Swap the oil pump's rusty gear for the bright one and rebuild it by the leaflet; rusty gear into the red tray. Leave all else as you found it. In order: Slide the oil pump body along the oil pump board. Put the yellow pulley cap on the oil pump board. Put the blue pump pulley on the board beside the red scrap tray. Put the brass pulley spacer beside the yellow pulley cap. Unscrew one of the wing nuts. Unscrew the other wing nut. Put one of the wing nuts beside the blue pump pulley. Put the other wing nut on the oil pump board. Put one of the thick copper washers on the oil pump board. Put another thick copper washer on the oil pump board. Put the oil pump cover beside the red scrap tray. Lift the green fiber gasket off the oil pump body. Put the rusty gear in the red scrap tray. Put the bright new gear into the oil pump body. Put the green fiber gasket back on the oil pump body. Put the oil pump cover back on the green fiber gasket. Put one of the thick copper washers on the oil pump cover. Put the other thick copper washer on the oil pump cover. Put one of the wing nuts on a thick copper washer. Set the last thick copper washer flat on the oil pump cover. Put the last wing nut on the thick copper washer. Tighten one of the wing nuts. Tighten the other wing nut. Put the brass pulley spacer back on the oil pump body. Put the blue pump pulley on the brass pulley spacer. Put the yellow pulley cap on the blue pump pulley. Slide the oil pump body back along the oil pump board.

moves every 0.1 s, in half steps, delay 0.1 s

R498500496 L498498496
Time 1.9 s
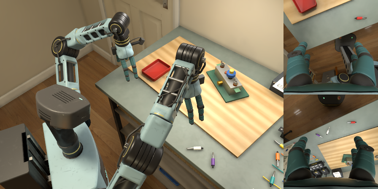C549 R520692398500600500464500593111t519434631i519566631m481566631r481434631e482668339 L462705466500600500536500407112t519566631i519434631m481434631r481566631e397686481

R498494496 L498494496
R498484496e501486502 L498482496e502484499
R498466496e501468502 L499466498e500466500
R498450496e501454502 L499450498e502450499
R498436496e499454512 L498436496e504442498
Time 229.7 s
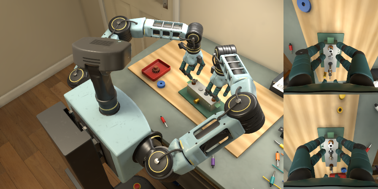C549 R558730443500600500417500444026t519479631i519521631m481521631r481478631e555665367 L534730477500600500582500558026t519521631i519479631m481478631r481522631e458673488

L510506479499470498500t500495500i500506500m500506500r500493500
R497500499500498500500t500505500i500494500m500495500r500506500 L511506478499462498500t500495500i500506500m500506500r500495500
R492502506500488500500i500490500r500511500 L507504483500440500500t500495500i500505500r500497500
R487502514500476500500t500506500i500495500m500495500r500507500 L502500490498414501500t500497499i500506498m500507498r500494498
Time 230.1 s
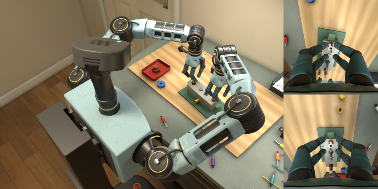C549 R558730443500600500418500443021t519481631i519519631m481519631r481481631e555665367 L536731474500600500570500572012t519514631i519486631m481487631r481513631e460673487

R485504519500468500500t500505500i500494500m500495500r500505500 L498498496498396501500t500499500i500501500m500502500r500499500
R485504519500462500500t500505500m500495500r500503500 L497498499500388500500t500499500i500501500m500499500
R487504514500440500500t500502499i500497499m500498499r500502499 L497500499500386500500r500501501e503486492
R492502506502416499500t500505498i500492497m500492497r500508497 L499500498500384500500
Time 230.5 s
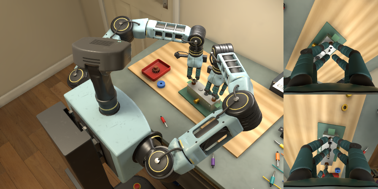C549 R556731446500600499430500428008t519487631i519512631m481514631r481488631e554666370 L537731474500600500517500599007t519512631i519489631m481490631r481511631e461672486

R496500502503396501500t500502499i500496499m500497499r500503499 L499498498500384500500
R499500498500388500500t500505498i500492497m500492497r500507497 L499502498500394500500
R499498498500386500500t500508497i500489495m500489495r500510495e504512500 L499518498500440500500
R499502498500396500500i500489495m500489495r500511495 L499536498500496500500
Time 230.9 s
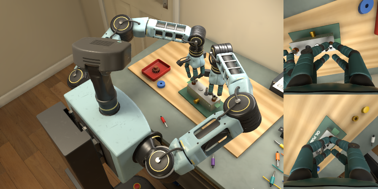C549 R556731447500600500483500402000t519492629i519506629m481508629r481494629e555669370 L537732473500600500454500589006t519511631i519489631m481489631r481511631e461669485

R497520499500440500500t500497502i500506503m500504503r500495503 L499532498500556500500
R497536499500496500500t500496502 L500518500499598498500
R499532498502558499500i500506502m500504502 L499506498500622500500
R498518496502600499500 L497500499500632500500
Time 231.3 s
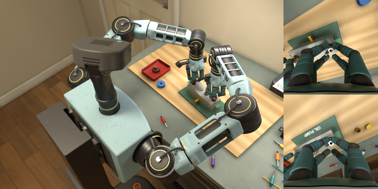C549 R556735447500600500511500401003t519490631i519509631m481510631r481491631e556671370 L537736473500600499484501599006t519511631i519489631m481489631r481511631e462672486

R499504498502624499500 L497500499502634499500
R496500497500634500500e490482507 L497500499502634499500
R497500499500636500500r500499500 L499500498502634499500
R497498499500636500500 L499500498500636500500
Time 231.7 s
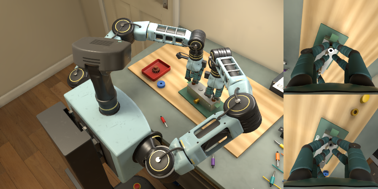C549 R556736447500600500444501417005t519489631i519510631m481511631r481490631e555670370 L537736474500600500559500581006t519511631i519489631m481489631r481511631e461674487

R497498499501636502500i500502501r500499500 L499498498500636500500
R497498499501636502500r500499500 L497500499500634500500m500501500e503510501
R497500499501636502500 L497500499499634498500
R497498499500636500500 L497500499499634498500
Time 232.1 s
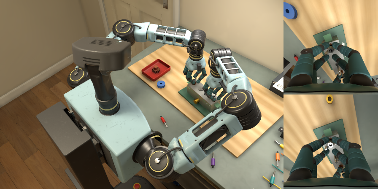C549 R556736447500600501401500483005t519489631i519511631m481511631r481489631e554667371 L537737474500600500599500515005t519511631i519489631m481489631r481511631e462677487

R497498499498636501500i500502500e483478511 L497498499500634500500
R499498498498636501500r500501500 L499498498502634499500
R499498498500636500500r500501500 L499500498502634499500
R499496498500628500500 L498496496501626497500t499500501
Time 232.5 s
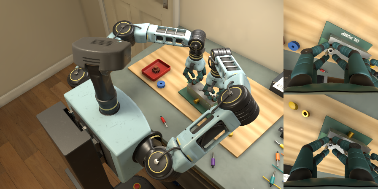C549 R556736447500600500419500559006t519489631i519511631m481511631r481488631e551663372 L537736474500600500580500440005t519511631i519489631m481489631r481511631e462678488

R499484498500576500500 L497484499499576498500
R499472498500512500500 L497472499500512500500
R499474498500444500500 L497474499500442500500
R499484498500398500500 L498484496500396500500e504484494
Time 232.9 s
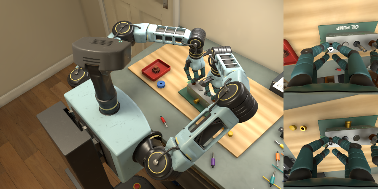C549 R556734447500600500446500584007t519489631i519512631m481511631r481489631e549660372 L537734474500600500553499415005t518511632i519489631m481489631r481511631e461679488

R499494498500370500500i500499500 L499494498500370500500t500500499e504484494
R499498498500360500500 L499498498498362501500t501500499
R499500498502358499500 L497498499500360500500
R496500497502358499500 L496498497500358500500
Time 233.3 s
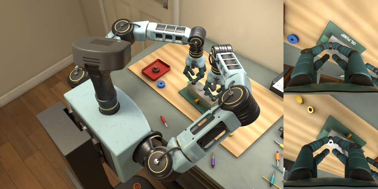C549 R556733447500600500403500526006t519489631i519512631m481511631r481489631e552662371 L537733474500600499596499473005t518511631i519489631m481489631r481511631e461676487

R496500497500358500500 L497500499500358500500
R497498499499358498500 L499500498498358501500
R499500498500358500500e505518502 L499498498498358501500e504486491
R499498498502360499500 L499498498498358501500
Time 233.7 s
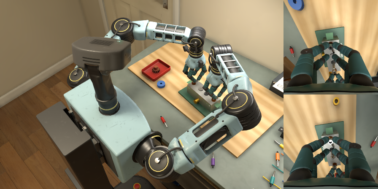C549 R556733447500600500422500437006t519489631i519511631m481511631r481489631e554667371 L537733474500600499578500562005t519511631i519489631m481489631r481511631e461674487

R499500498500360500500 L499498498500358500500
R499498498500358500500 L497498499500358500500
R499500498500358500500 L497500499500358500500
R497500499502358499500 L497498499498358501500
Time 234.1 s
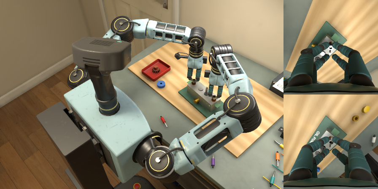C549 R556732447500600500484500401006t519489631i519511631m481511631r481489631e555669370 L537733473501600500517500599005t519511631i519489631m481489631r481511631e461672486

R497500499502358499500 L497498499498358501500
R497502499502368499500 L498500496498368501500
R499514498500420500500e502510504 L499514498500420500500
R498526496500486500500 L499526498500486500500
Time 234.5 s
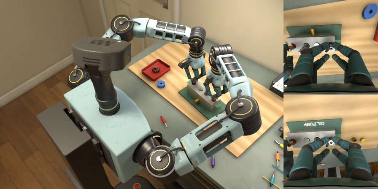C549 R556733447500600500559500420006t519489631i519511631m481511631r481489631e556673370 L537733473500600500441500581005t519511631i519489631m481489631r481511631e461669485

R499524498500556500500 L497526499500556500500
R497514499500604500500 L497514499500604500500
R497504499500630500500 L497504499500630500500e502514504
R497500499500640500500 L497500499502640499500m500499500
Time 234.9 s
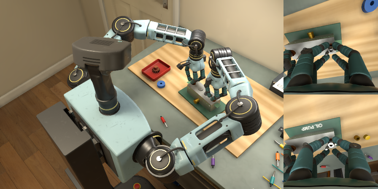C549 R556736447500600500522500402006t519489631i519511631m481511631r481489631e556672370 L537736473500600499479501598005t519511631i519489631m481490631r481511631e462672486

R499500498500642500500 L497500499502642499500
R497498499500642500500r500499500 L497500499502642499500
R497498499500642500500 L497500499500642500500t499501501
R497498499500642500500e488480508 L497500499500642500500
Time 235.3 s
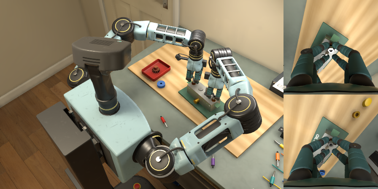C549 R556737447500600500451500413006t519489631i519511631m481511631r481489631e556671370 L537737474500600500549500587005t519511631i519489631m481489631r481511631e461673486

R497498499500642500500 L497500499500642500500
R497498499500634500500 L499498498502634499500
R497498499500596500500 L499498498502596499500
hold
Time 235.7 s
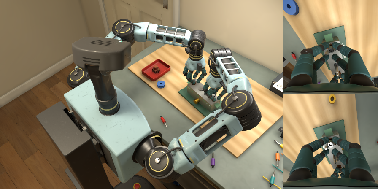C549 R556737447500600500403500475005t519489631i519511631m481511631r481488631e554667371 L537737474500600500597500525006t518511632i519489631m481489631r481511631e461676487

R497498499500518500500 L499500498499518498500
Lt500500499
hold
L497498499500500500500
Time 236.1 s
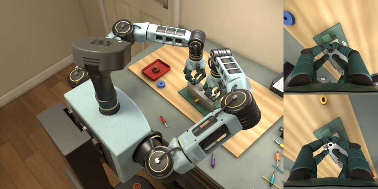C549 R556736447500600500401500489005t519489631i519511631m481511631r481488631e554666371 L537737474501600500599500511005t518511631i519489631m481489631r481511631e461677487

hold
R499500498500524500500 L497498499500524500500
R499500498500570500500 L496498497500570500500
R497498499500610500500 L497498499500610500500t500501501e504504498
R497498499500632500500r500501500 L499498498502632499500
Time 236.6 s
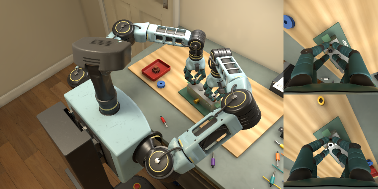C549 R556737447500600500400500503005t519489631i519511631m481511631r481488631e553666371 L537737474500600499600500497005t519511631i519489631m481489631r481511631e461677488

R497498499500640500500i500501501 L499500498502640499500
R499498498500642500500e483478511 L498500496502642499500
R499490498500608500500 L497492499500608500500m500501500
R499476498500548500500 L497478499500548500500
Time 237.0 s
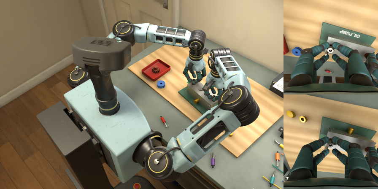C549 R556737447500600500432500573005t519489631i519511631m481511631r481489631e551663372 L537737473500600500568500427006t519511631i519489631m481488631r481511631e461678488

R499472498500478500500 L497472499500478500500
R498478496500418500500 L496478497500418500500
R499492498500382500500 L498490496500382500500
R499498498500364500500i500500499 L499496498500364500500t500499500
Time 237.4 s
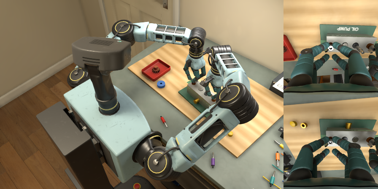C549 R556733447500600500435500576006t519489631i519511632m481511631r481489631e550661372 L537733473500600500564500423006t519512631i519489631m481489631r481511631e461677488

R499500498500360500500 L500498500500358500500
R497498499500358500500 L497498499500358500500e502486495
R497498499500358500500 L497498499500358500500
R497498499500358500500 L497498499500358500500
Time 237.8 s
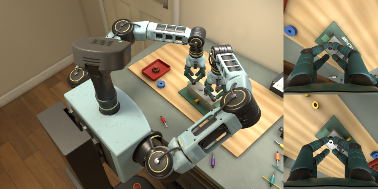C549 R556733447500600500400500495006t519489631i519511631m481511631r481489631e554666371 L537733474500600500600500504005t519511631i519489631m481489631r481511631e461675487

R499500498500358500500e507520501 L499498498500358500500
R499500498502358499500 L499500498498358501500
R499500498502358499500 L499500498498358501500
R498498496502358499500 L497498499500358500500e503484492
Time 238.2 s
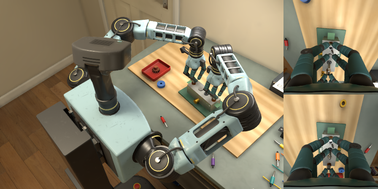C549 R556733447500600500429500430006t519489631i519511631m481511631r481489631e555668371 L537733474500600500571500570005t519511631i519489631m481489631r481511631e461673486

R497498499500358500500 L496498497500358500500
R497498499500358500500 L496498497500358500500
R499500498499358498500 L497498499500358500500
R499500498502358499500e503510501 L499500498498358501500
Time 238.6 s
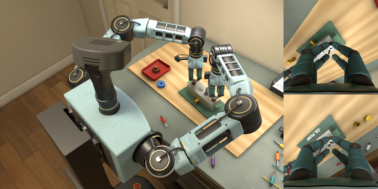C549 R556733447500600500505500400006t519489631i519511631m481511631r481489631e556671370 L537733473500600500496500600005t519511631i519489631m481489631r481511631e461670485

R499508498502392499500 L500508500500392500500
R499522498500452500500 L499520498500452500500
R496526497500524500500 L497526499500524500500
R497520499500582500500 L497520499500584500500
